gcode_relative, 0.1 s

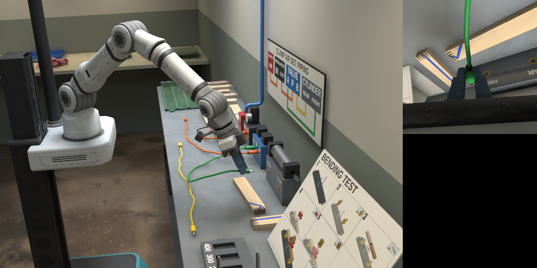R 613 -470 129, 37 -12 -92, 30 95 -1, 13. Base. Camera 380 -1756 755, 8 93 -36, 99 -10 -4

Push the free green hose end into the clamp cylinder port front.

G91 G1 X12.0 Y1.6 Z-13.8 A0.0 B0.1 C4.8 S0.4
